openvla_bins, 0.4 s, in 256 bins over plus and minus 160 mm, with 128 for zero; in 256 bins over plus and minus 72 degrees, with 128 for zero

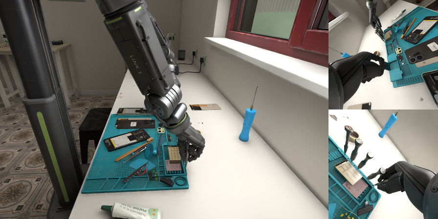R 64 135 530, -14 91 39, 96 3 27, 3, tips 12 32 105, 20 47 105, 5 48 105, -9 34 51, -18 34 47. L 19 -51 849, -8 89 44, -38 -43 82, 0, tips 28 -65 79, 24 -89 104, 5 -33 54, -8 -32 49, -18 -31 46. Base. Camera 1180, 2 -89 -45

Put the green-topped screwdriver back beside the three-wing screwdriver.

128 132 130 128 128 128 0 128 128 128 128 128 128 128 128 128 128 128 128 128 128 128 128 128 128 128 128 128 0 128 128 128 128 128 128 128 128 128 128 128 128 128 128 128 128 128 128
